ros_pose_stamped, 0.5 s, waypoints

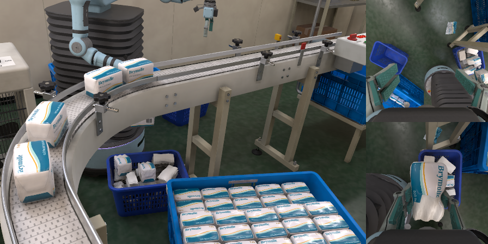R 317 -246 501, 24 10 -97, 41 -91 0, 57. L 552 212 799, 0 0 -100, 0 -100 0, 120. Camera 750 -1634 1304, -14 85 -50, 98 19 7
right_pose: {position: {x: 0.3166, y: -0.2464, z: 0.5008}, orientation: {x: -0.969, y: -0.210, z: -0.129, w: 0.026}}
right_gripper: {position: 0.0569}
left_pose: {position: {x: 0.5521, y: 0.2116, z: 0.7993}, orientation: {x: 1.000, y: 0.000, z: 0.000, w: 0.000}}
left_gripper: {position: 0.1200}

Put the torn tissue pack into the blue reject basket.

right_pose: {position: {x: 0.3156, y: -0.2461, z: 0.4506}, orientation: {x: -0.969, y: -0.210, z: -0.129, w: 0.026}}
right_gripper: {position: 0.0558}
left_pose: {position: {x: 0.5516, y: 0.2124, z: 0.7495}, orientation: {x: 1.000, y: 0.000, z: 0.000, w: 0.000}}
